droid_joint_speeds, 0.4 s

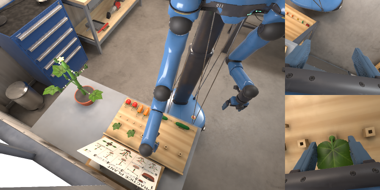R joints 12 41 32 4 -99 8, 534 -298 70, -41 16 -90, 35 94 0, 68. L joints 0 -24 136 0 -112 0, 275 216 164, 0 0 -100, 0 100 0, 94. Torso joints 765. Base. Camera 787 -318 1158, -49 -7 -87, -11 99 -2

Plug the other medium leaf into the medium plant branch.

[0.03, -0.17, 0.59, 0.01, -0.40, 0.09, 0.39, 0.00, 0.00, 0.00, 0.00, 0.00, 0.00, 0.00, 0.000, 0.000, 0.000, 0.000]
